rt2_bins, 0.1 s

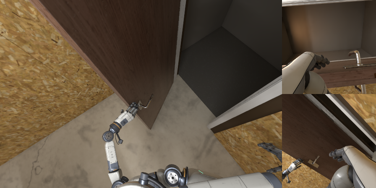R 240 -236 1155, -19 98 -5, 98 18 -4, 96, tips 15 -12 123, 21 106 124, 4 106 125, -13 107 122, -28 104 102. L 357 505 1135, 82 24 -53, -41 89 -22, 90, tips 15 6 124, 21 -99 126, 4 -99 125, -12 -100 122, -28 -99 105. Camera 170 227 2007, 32 24 -92, 23 -96 -17

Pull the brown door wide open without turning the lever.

0 128 128 128 128 128 128 0 128 128 128 128 128 128 128 128 128 128 128 128 128 128 128 130 140 126 120 127 140 16 128 128 128 128 128 128 128 128 128 128 128 128 128 128 128
